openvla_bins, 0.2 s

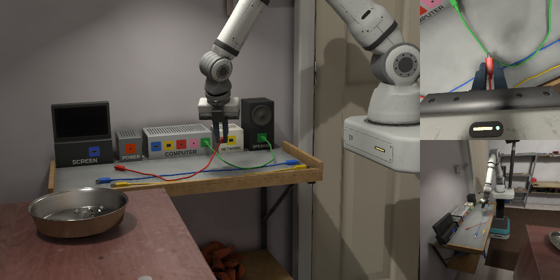R 33 -6 1592, 8 85 53, 99 -1 -14, 11. Base. Camera 442, -3 -97 -22

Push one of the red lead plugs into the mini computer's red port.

86 125 157 127 90 120 0 128 128 128
